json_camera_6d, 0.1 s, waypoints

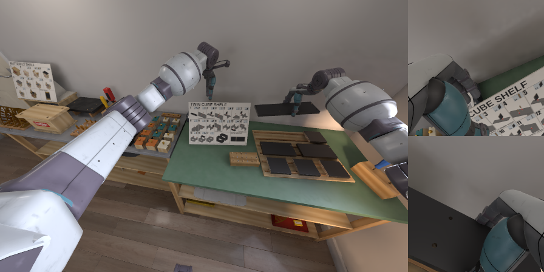R 519 -173 825, 0 70 71, 8 -71 70, 105, tips 21 -6 153, 30 121 156, 5 119 155. L 38 -256 849, 0 83 56, -2 55 -83, 50, tips 21 -23 154, 30 -93 154, 6 -93 154. Base. Camera 754, 0 -71 -71
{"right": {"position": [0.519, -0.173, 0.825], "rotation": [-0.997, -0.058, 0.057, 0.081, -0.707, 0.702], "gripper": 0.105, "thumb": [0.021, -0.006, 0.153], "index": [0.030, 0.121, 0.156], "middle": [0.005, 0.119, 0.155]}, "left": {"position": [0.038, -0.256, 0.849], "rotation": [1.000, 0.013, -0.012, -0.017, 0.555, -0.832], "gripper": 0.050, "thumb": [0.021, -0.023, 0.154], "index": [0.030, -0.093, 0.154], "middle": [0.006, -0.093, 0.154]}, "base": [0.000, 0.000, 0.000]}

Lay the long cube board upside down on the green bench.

{"right": {"position": [0.518, -0.173, 0.823], "rotation": [-0.997, -0.055, 0.061, 0.082, -0.698, 0.712], "gripper": 0.090, "thumb": [0.024, 0.042, 0.152], "index": [0.029, 0.099, 0.159], "middle": [0.006, 0.103, 0.154]}, "left": {"position": [0.037, -0.255, 0.849], "rotation": [1.000, 0.012, -0.013, -0.018, 0.555, -0.832], "gripper": 0.050, "thumb": [0.022, -0.023, 0.154], "index": [0.030, -0.094, 0.154], "middle": [0.006, -0.093, 0.154]}, "base": [-0.029, 0.047, -0.001]}
